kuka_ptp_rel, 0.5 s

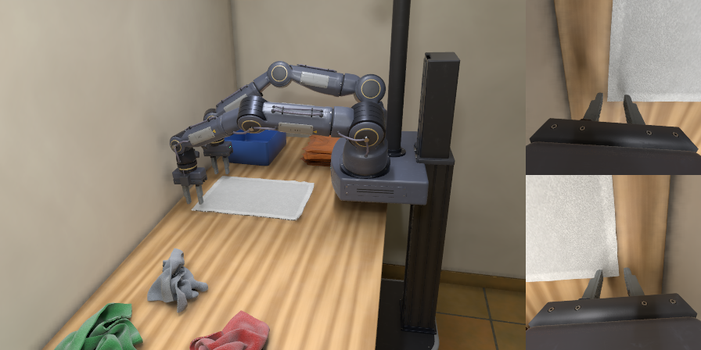R joints -7 81 -1 42 -20 65 -67, 636 -94 37, -8 1 -100, 99 -9 -8, 38. L joints 4 82 14 36 -36 71 -80, 656 168 36, -8 1 -100, -99 8 8, 38. Torso joints 575. Base. Camera 41 1570 809, 22 -88 -41, -97 -22 -5

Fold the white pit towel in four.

R: PTP_REL {A1 0.63, A2 2.47, A3 -0.13, A4 -1.39, A5 -0.14, A6 -1.22, A7 -0.19}
L: PTP_REL {A1 0.38, A2 2.42, A3 -0.34, A4 -1.43, A5 -0.12, A6 -1.25, A7 -0.32}
